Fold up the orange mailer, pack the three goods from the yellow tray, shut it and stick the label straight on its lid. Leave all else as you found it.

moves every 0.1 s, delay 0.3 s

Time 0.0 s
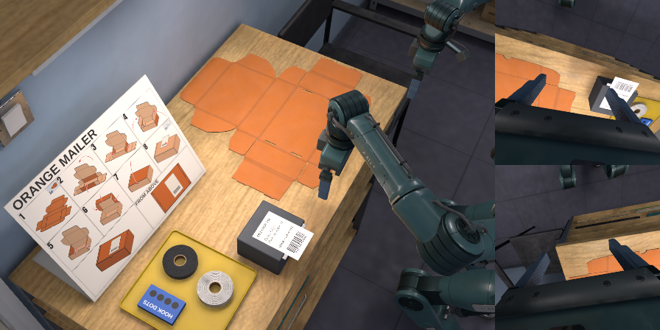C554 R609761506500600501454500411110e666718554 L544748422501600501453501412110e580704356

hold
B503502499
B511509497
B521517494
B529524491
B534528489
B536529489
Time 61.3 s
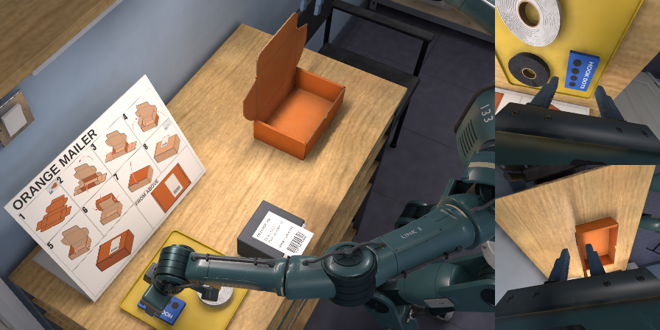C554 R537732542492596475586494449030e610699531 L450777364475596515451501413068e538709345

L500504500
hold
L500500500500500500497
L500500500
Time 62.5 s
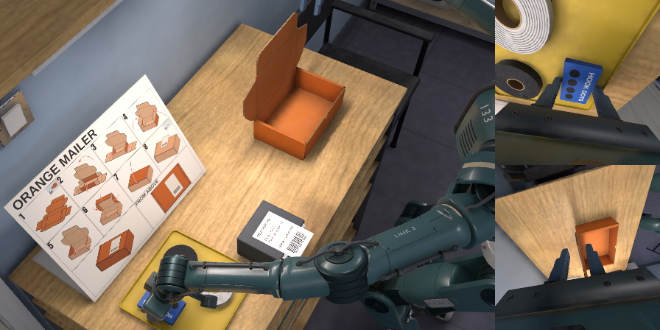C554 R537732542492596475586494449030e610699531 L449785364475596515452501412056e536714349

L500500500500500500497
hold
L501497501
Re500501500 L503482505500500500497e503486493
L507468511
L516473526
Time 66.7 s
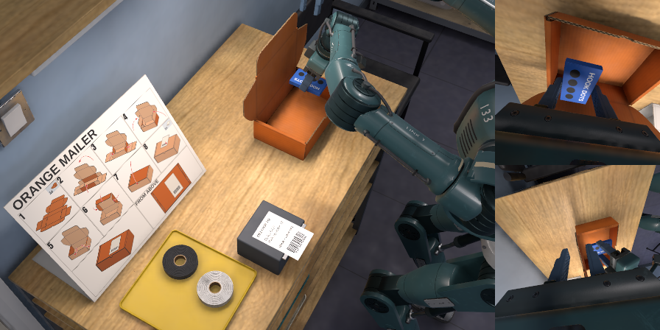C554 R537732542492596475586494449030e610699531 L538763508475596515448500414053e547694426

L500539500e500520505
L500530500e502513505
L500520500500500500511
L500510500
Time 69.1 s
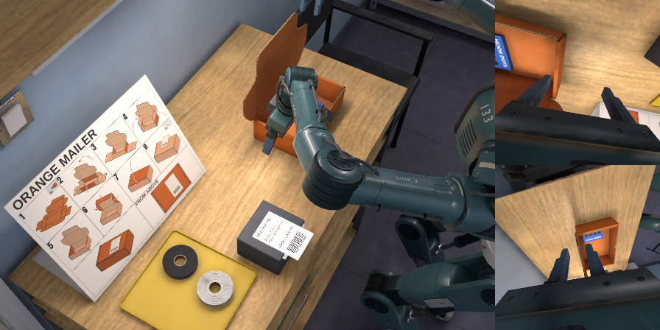C554 R537732542492596474586494449030e610699531 L514762458484598511448501415094e532692381

L471500456498500498500
L471500456498500497500
L471500456498500497500
L471500456498500498500e505502483
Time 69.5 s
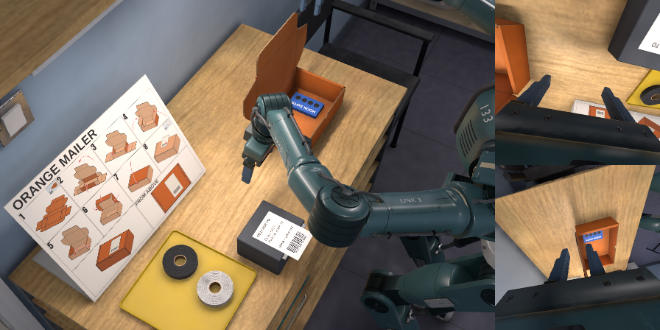C554 R537732542492596475586494449030e610699531 L502762437488599508448501415094e533694364

L471500457498500498500
L471500456498500498500
L472501456498500497500
L474503454498500497500
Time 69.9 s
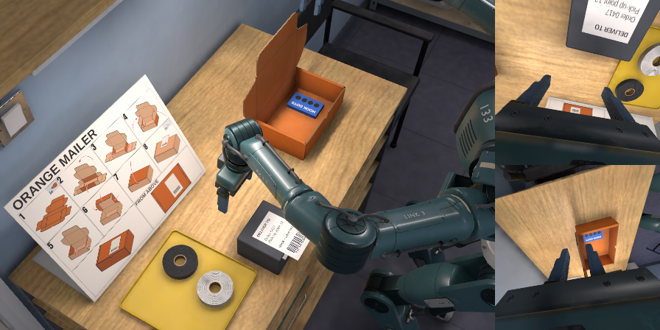C554 R537732542492596475586494449030e610699531 L488762418492600506448501415094e536697354

L479507453498500498500
L490513452498500498500e507506484
L501518452498500498500e510507478
L508521452498499498500e513509474
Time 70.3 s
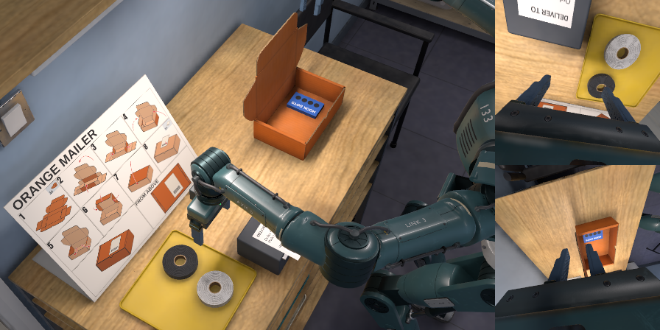C554 R537732542492596475586494449030e610699531 L476763398496600503448501415094e537700350

L510523456498500498500
L507514475
L503504493
hold
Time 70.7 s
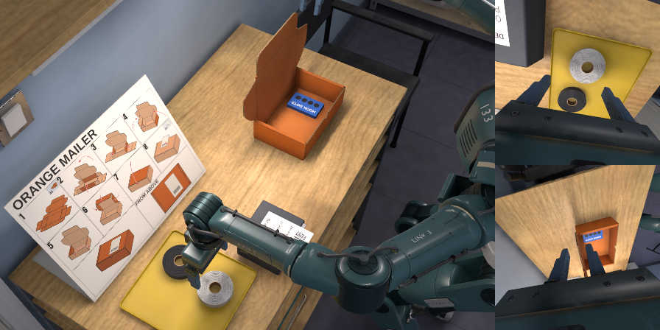C554 R537732542492596475586494449030e610699531 L477771376499600501448500414094e541704340

hold
L501513500
L502525499
L501528499
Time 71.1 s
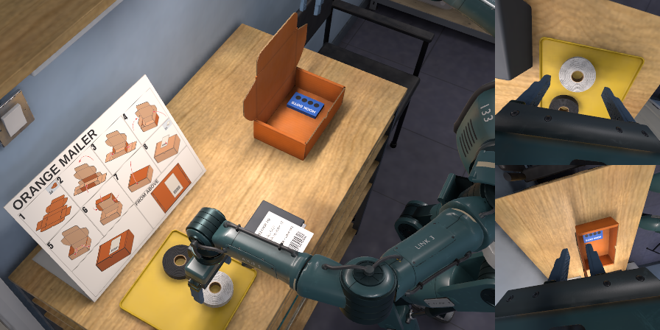C554 R537732542492596475586494449030e610699531 L478773373500600500448500415094e544705337

L500523500
L500513501
hold
hold
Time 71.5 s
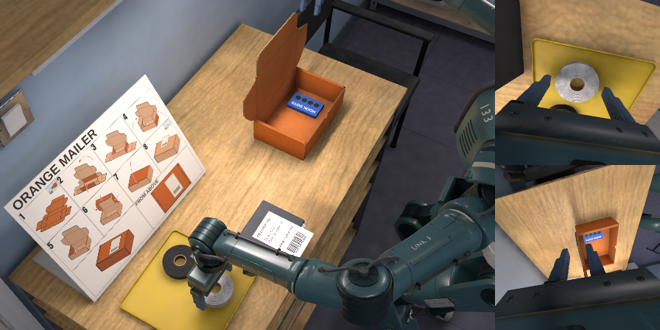C554 R537732542492596475586494449030e610699531 L479783372500600500448500415094e543708337

L500500499500500500497
L500500499
L500500500500500500497
hold
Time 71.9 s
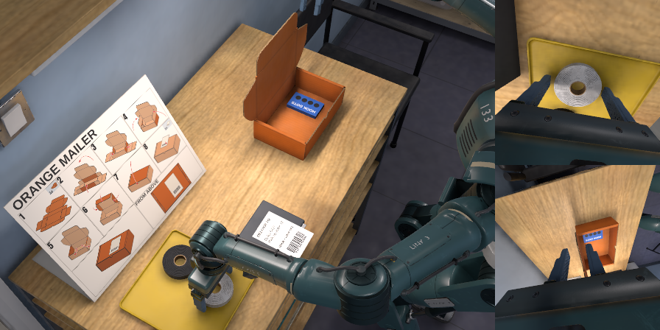C554 R537732542492596475586494449030e610699531 L479785372500600500448500415093e542709338

L500500500500500500497
hold
L500500500500500500497
hold
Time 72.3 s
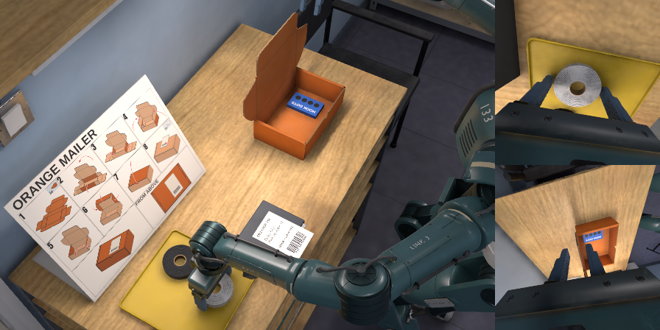C554 R537732542492596475586494449030e610699531 L479785372500600500448500415085e542709338

L500500500500500500497
hold
L500500500500500500497
hold
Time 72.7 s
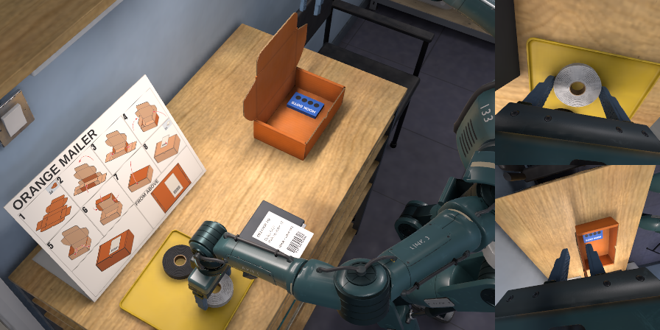C554 R537732542492596475586494449030e610699531 L479785372500600500448500415079e542709338

L500497500
L499480502500500500497
L498464507e500488501
L494461521e494484512
L490467535
L490472545
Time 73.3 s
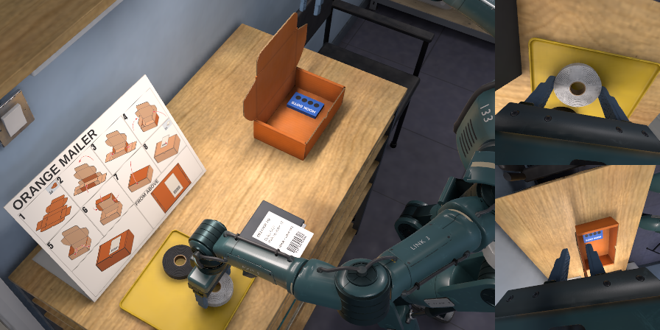C554 R537732542492596475586494449030e610699531 L478782373500600500448500415079e543708337

L495478548
L506484549
L517491549e494491519
L525496548e496491515
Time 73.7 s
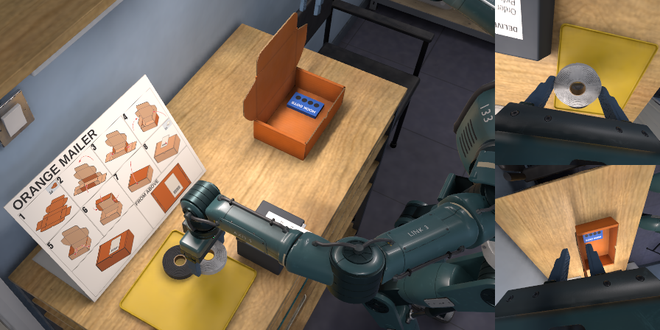C554 R537732542492596475586494449030e610699531 L475767386500600500448500415079e538702346

L529499545e497493513
L530500545e496495515
L530500546e496494518
L530500545501500500500e496493521
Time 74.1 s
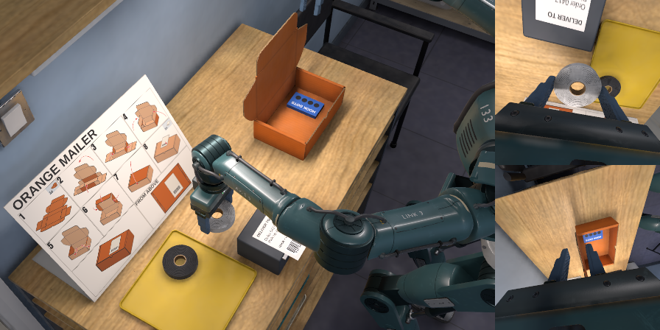C554 R537732542492596475586494449030e610699531 L482762408500600500448500415079e535698355

L530500545
L530500545
L530500546500500500500
L529500547e498495535
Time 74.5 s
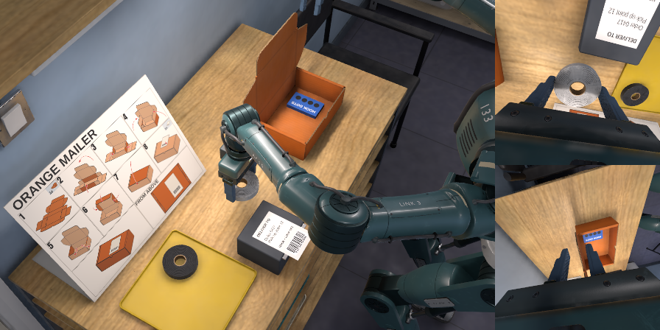C554 R537732542492596475586494449030e610699531 L495762428500600500448500415079e533695364

L527500547e500495538
L523500548e502497541
L521501551e504501545
L519501551e507502546
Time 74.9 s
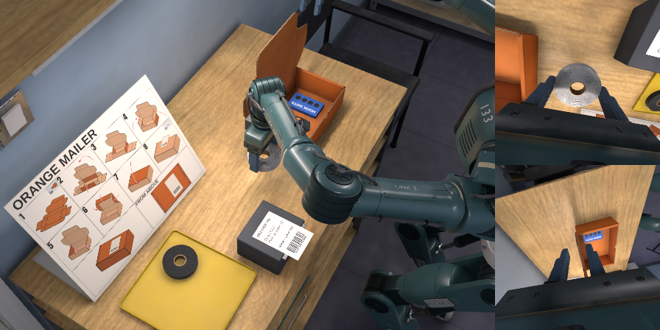C554 R537732542492596475586494449030e610699531 L507762446500600500448500415079e532694378

L519501552
L518501552
L516502548
L510501529
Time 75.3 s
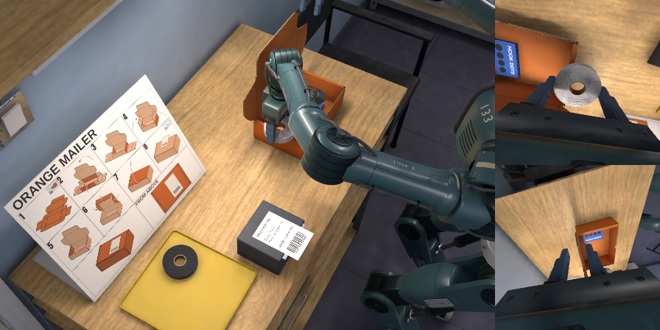C554 R537732542492596475586494449030e610699531 L519762470500600500448500415079e534693398

L503500509
hold
hold
L498519501
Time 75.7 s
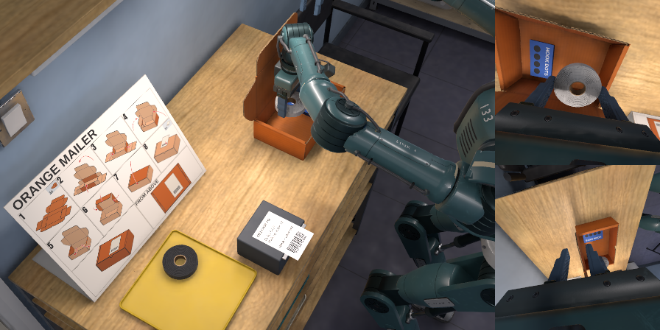C554 R537732542492596474586494449030e610699531 L526763489501600499448500415079e539697416

L498538501e499517504
L499544500e499520504
L499539500e500518504
L500530500
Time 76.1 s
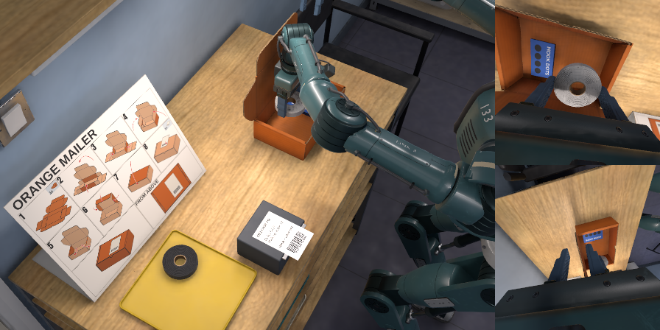C554 R537732542492596475586494449030e610699531 L525766489500600500448500415079e539699416

L500521500500500500513
L500511500
L500503500
hold
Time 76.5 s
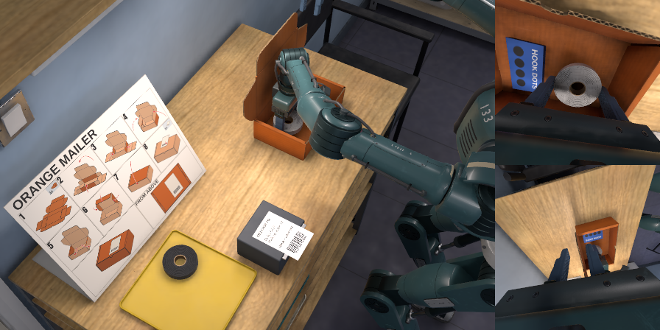C554 R537732542492596475586494449030e610699531 L525783489501600500448500415079e539707418

L500495500
L500476500
L499456499500500500503
L498448496500501501500
